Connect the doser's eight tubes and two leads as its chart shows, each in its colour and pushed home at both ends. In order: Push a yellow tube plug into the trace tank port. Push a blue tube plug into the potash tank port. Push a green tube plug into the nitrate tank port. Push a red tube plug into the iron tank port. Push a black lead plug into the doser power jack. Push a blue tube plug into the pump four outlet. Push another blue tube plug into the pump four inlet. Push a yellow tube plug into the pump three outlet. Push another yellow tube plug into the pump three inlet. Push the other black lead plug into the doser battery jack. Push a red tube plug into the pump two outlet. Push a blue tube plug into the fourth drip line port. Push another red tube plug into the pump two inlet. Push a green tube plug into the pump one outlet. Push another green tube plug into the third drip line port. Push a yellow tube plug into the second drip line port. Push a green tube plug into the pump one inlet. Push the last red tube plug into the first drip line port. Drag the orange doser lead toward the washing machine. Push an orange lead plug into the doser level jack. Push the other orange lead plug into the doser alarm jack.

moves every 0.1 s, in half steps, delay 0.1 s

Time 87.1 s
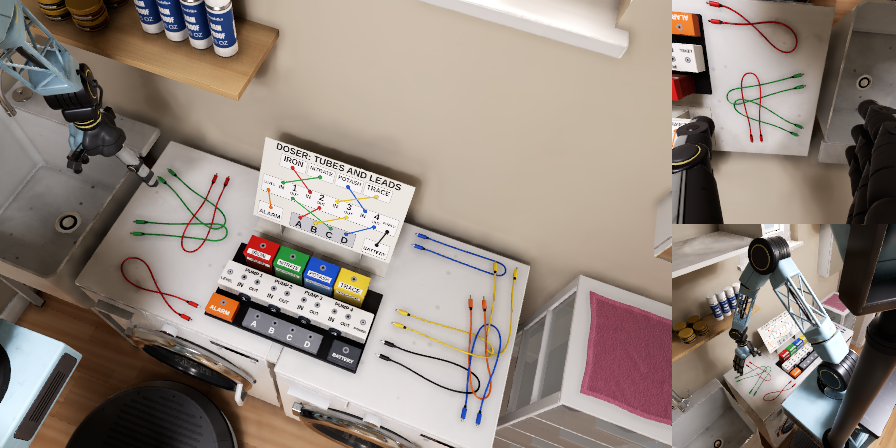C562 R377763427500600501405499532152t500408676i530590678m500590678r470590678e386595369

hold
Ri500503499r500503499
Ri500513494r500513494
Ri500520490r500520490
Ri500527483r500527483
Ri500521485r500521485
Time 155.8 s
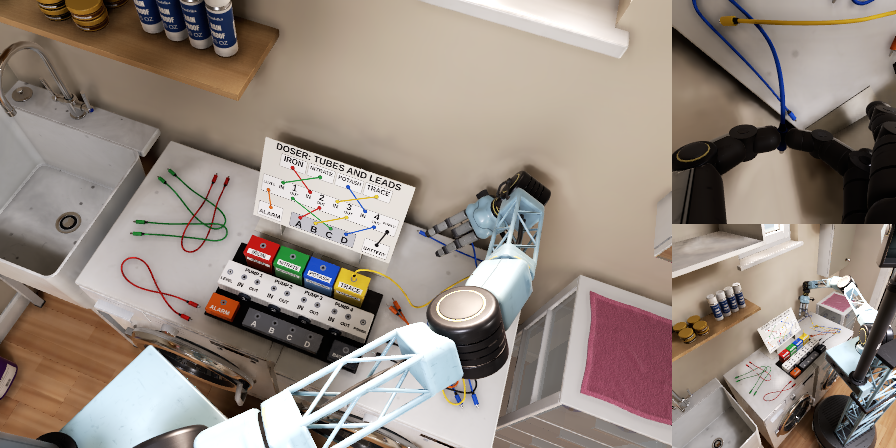C562 R603807414479597516410488458004t500484659i530598676m500511661r470603674e561703311

R531376469499500502500t500517489i500500499m500476484
R536378468
R544380467i500499500
R545382468i500497501
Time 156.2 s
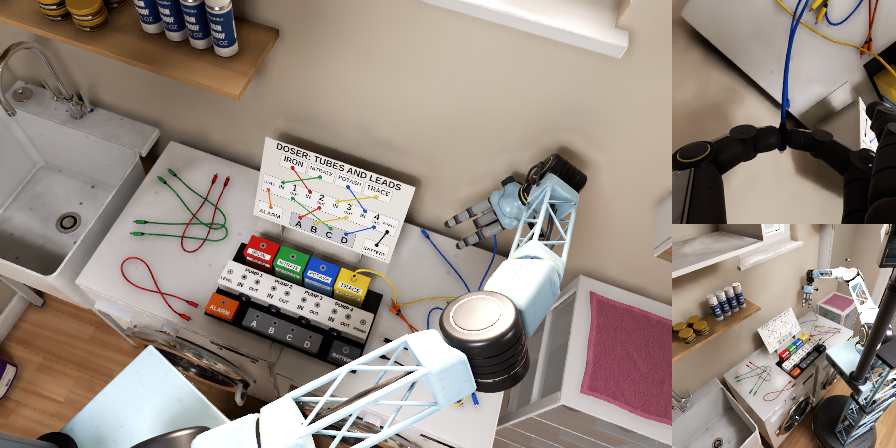C562 R610781407479597516410487458004t500484659i530597675m500511661r470603674e562689303

R545382468
R544382467497498501500
R537384466487484495500
R521394470476470486500
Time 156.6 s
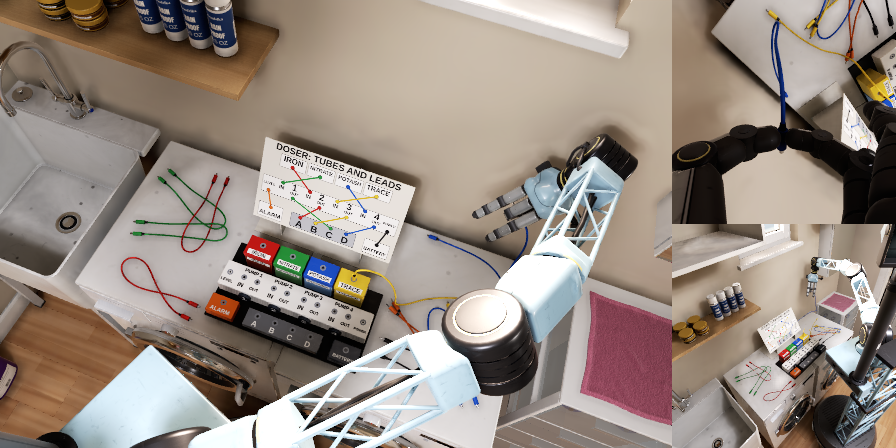C562 R619756399479597514411487457004t500484659i530595676m500511661r470603674e561680300

R476442485471466482500
R435492494473468483500
R412526494474468481500e470430500
R405538498475466479500
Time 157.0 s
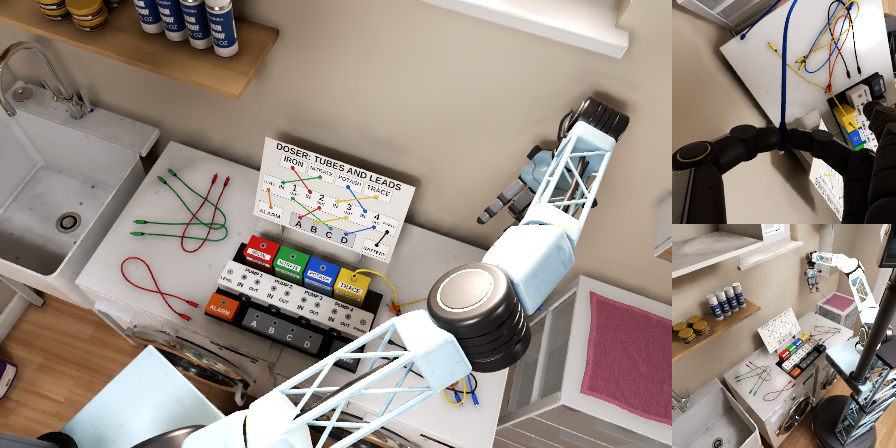C562 R613747395490599493422488439004t500484659i530595676m500511661r470603674e555670306

R396544502474464476500
R390546501476462473500
R387546497477460471500e441430531
R381548496479460468500e432432540
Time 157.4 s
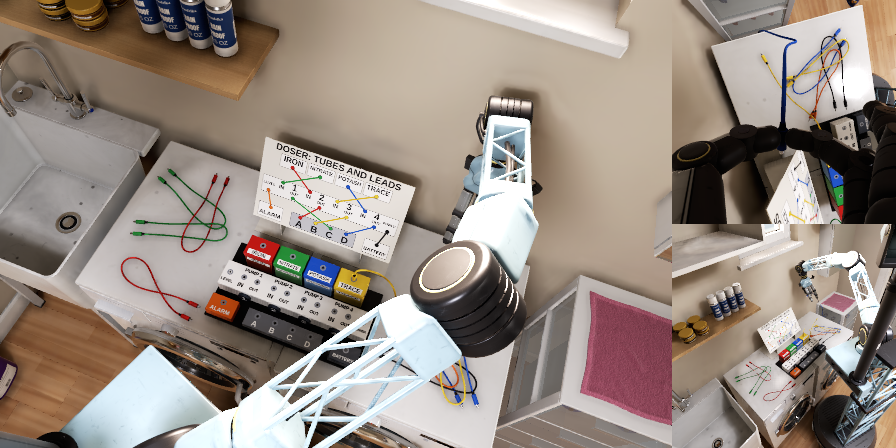C562 R592756395513596476439489422004t500484659i530595676m500511661r470603674e547656307

R376550497480458466500
R374554496484458463500
R375554495486458463500
R373554494489456462500
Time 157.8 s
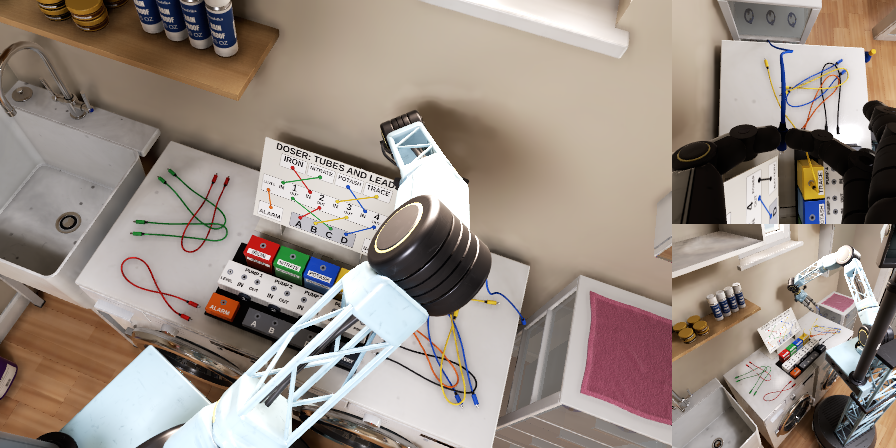C562 R564769393549583474466491407003t500484659i530595676m500511661r470603674e529642320

R375554495492456461500
R379554492495458460500e425508582
R381554491499460461500e429526586
R383556492502460460500e427544594
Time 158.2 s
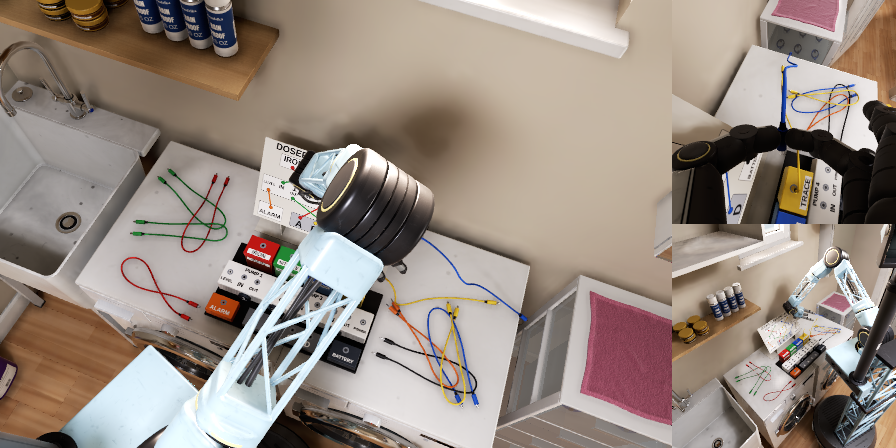C562 R542778392574567489491493401003t500484659i530595676m500511661r470603674e516641331

R385554493504460461500
R388554492508460461500
R390554492511460463500
R400556490512462466500t500517487m500477485
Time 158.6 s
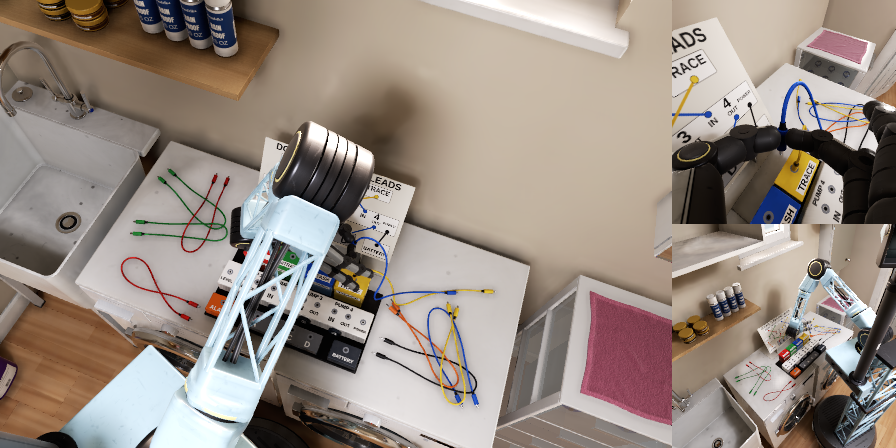C562 R518789392588544516519497402003t500484659i530595676m500511661r470603674e500652351

R411558492513464468500
R430566493513468473500
R467580498512476479500
R497584501508486486500
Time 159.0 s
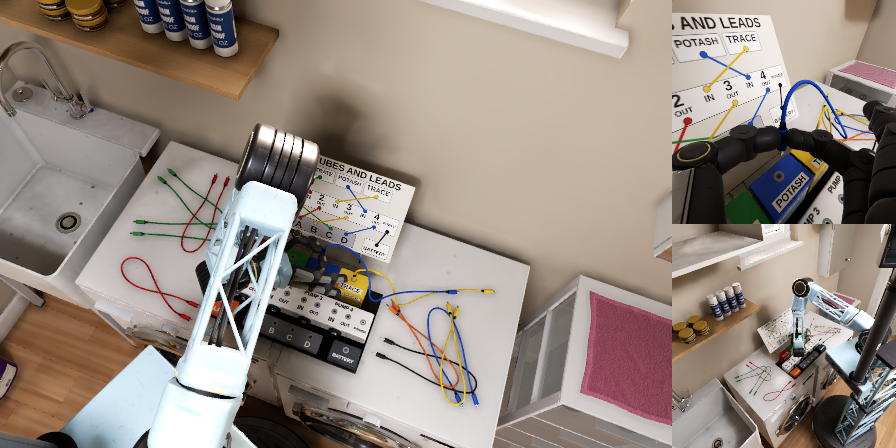C562 R501802391588523541542500409003t500484659i530595676m500511661r470603674e482675369

R511570501e465576526
R508546502501498498500e456538517
R502520501
hold
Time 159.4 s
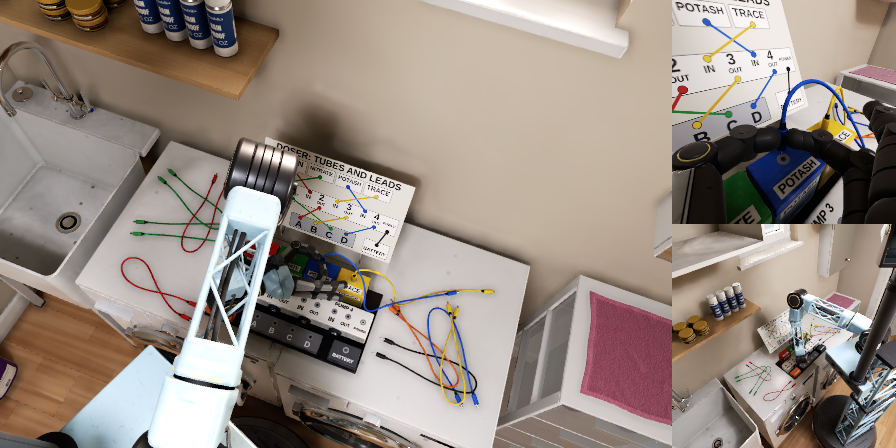C562 R502815391587518546547500412004t500484659i530595676m500511661r470603674e474692376

hold
R503498499
hold
hold
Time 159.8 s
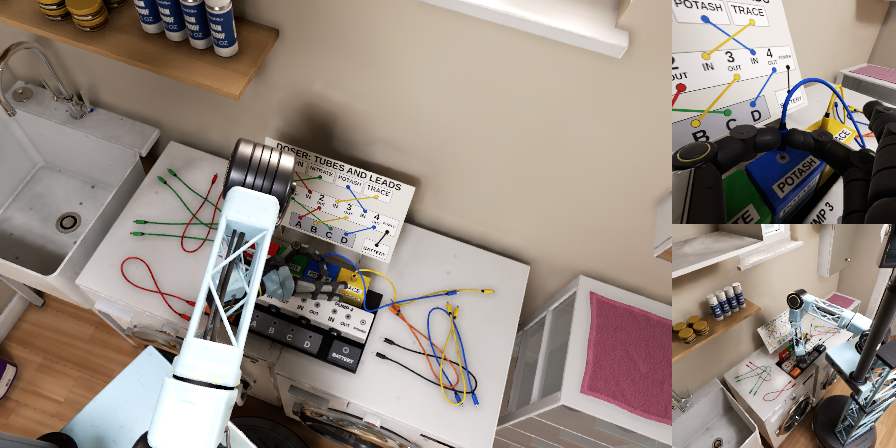C562 R502814391587518546546500411004t500484659i530595676m500511661r470603674e473692376

hold
R502500501505500491500e467516509
R503500502508500482500e431536517
R501502503511500476500e410550518
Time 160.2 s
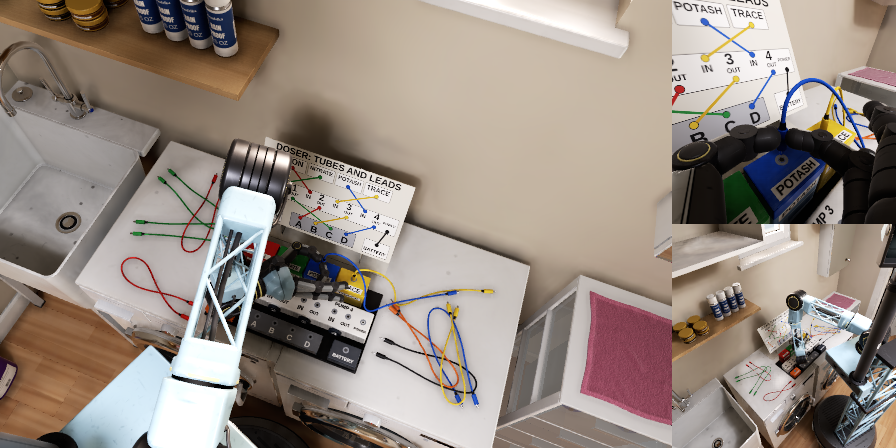C562 R503814391588514546546500411004t500484659i530595676m500511661r470603674e471693376

R502502501512500479500e414548514
R502500501508500486500
R500500500
hold
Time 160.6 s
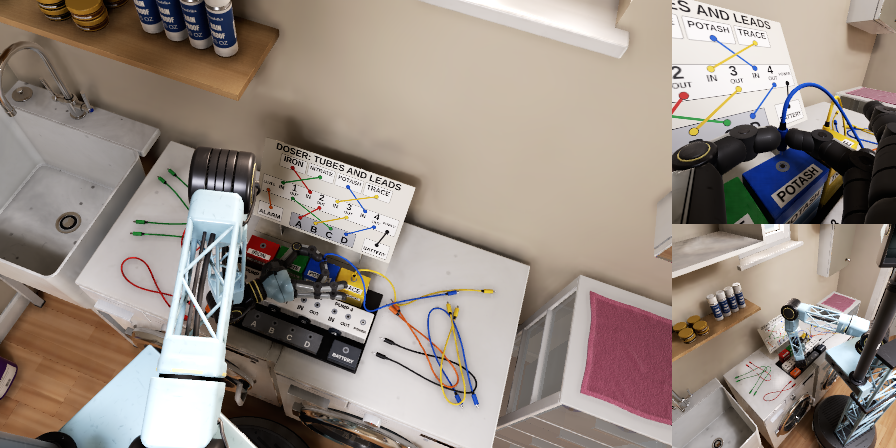C562 R503814392589500547547500411004t500485659i530595676m500511661r470603674e456701379

hold
hold
hold
hold
R501502498
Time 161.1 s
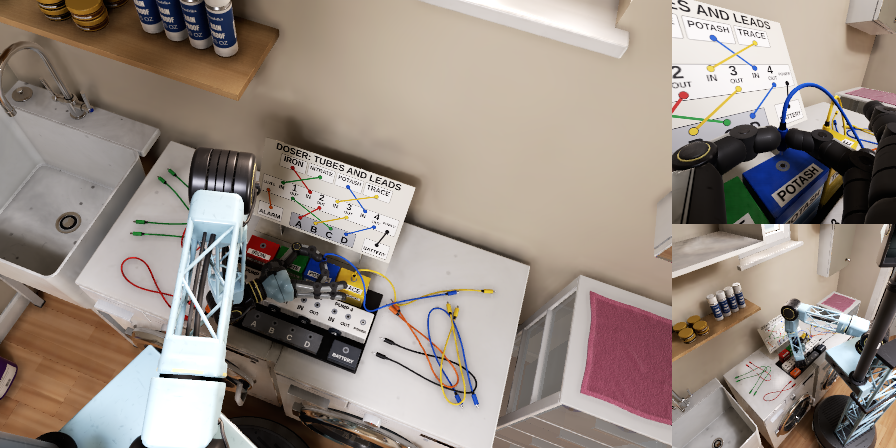C562 R503815392589500546546500411004t500485659i530595676m500511661r470603674e455702379

hold
hold
hold
R498500499e491504500
R497504496m500477486e481504501
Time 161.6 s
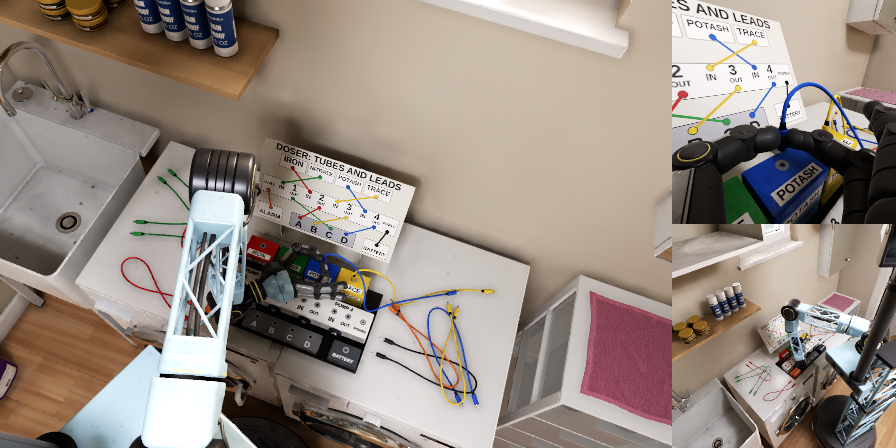C562 R503815392589500546546500411004t500485659i530595676m500511661r470603674e455702379

R494506494e474504502
R493508496502502501500e474504502
R497510498e472510501
R502510501e481506501
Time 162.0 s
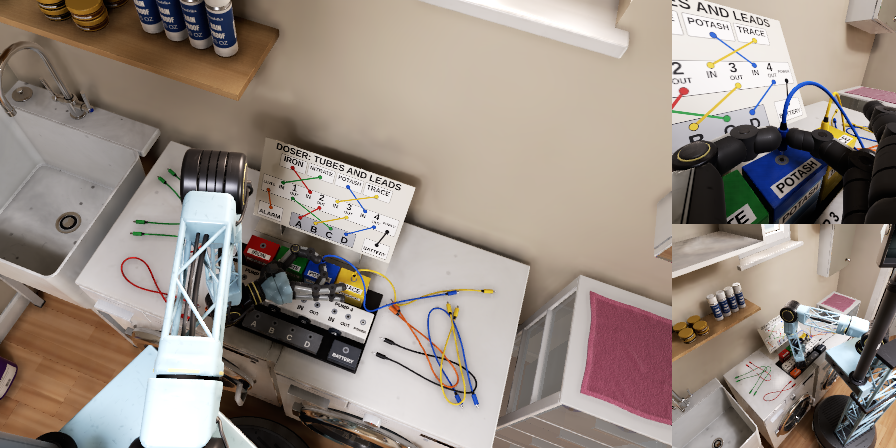C562 R502816391589500546546500411003t500485659i530595676m500512662r470603674e451703379

R503508502
R504508500m500474482
R503510499
R500510500t500511495m500478483
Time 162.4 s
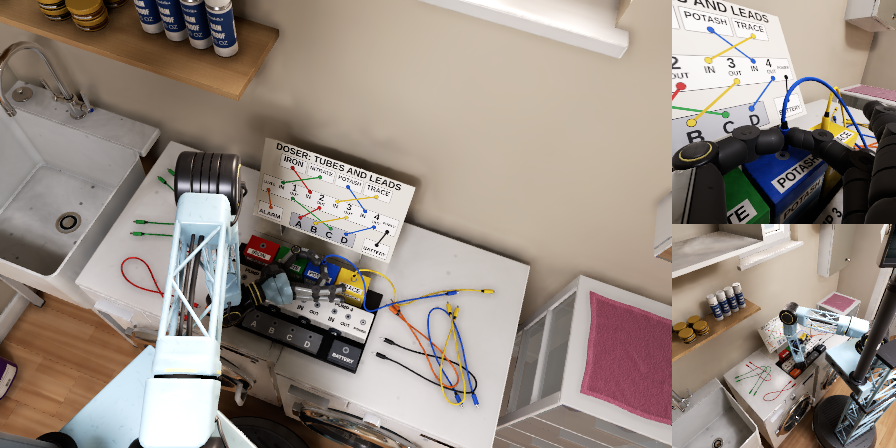C562 R503818391589500546546501411000t500491654i530595676m500508660r470603674e449705380

R500508500m500478484
R501506498
Rt500511495m500477484
hold
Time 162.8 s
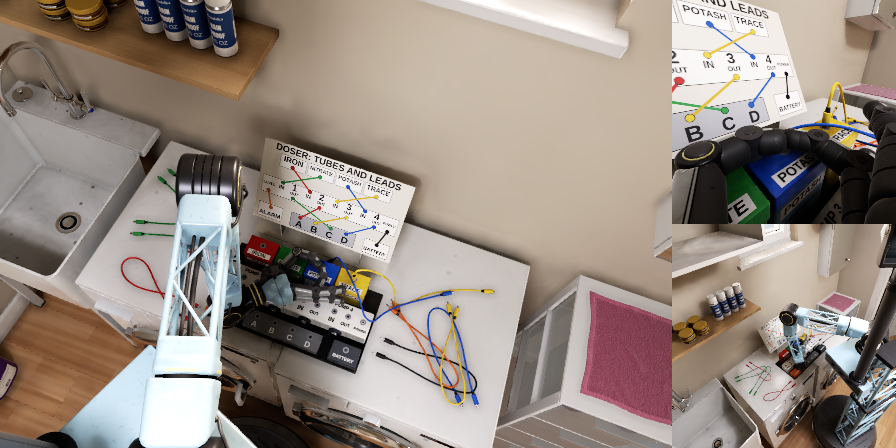C562 R503820391589500546546501411000t500491655i530595676m500507660r470603674e449707380

Rt500511494
Rt500509496i500493503m500481487r500502499
Rt500505498i500491503m500486491r500499501
Rt500501500i500491503m500492495r500497502
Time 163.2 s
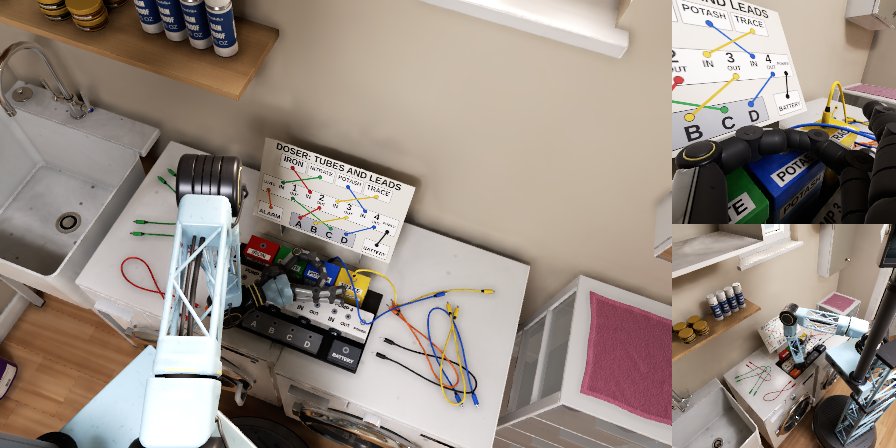C562 R503820391589500546546501411000t500491655i530593677m500507661r470602674e449707380

Rt500497501i500492503m500499498r500498501
Rt500496501i500501500m500500498r500502498
Rt500493502i500514495m500504499r500506497
Rt500489502i500530486m500510500r500516490
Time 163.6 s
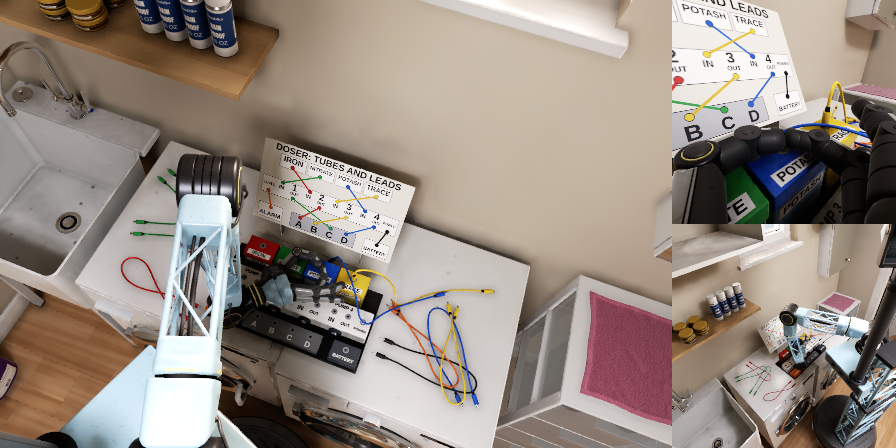C562 R503820391589500546546501411000t500489656i530584680m500509661r470599676e449707380

Rt500488501i500526486m500513500r500521485
Rt500492501i500518488r500515489
Ri500511491m500505500r500509493
Ri500512491m500501500r500507494
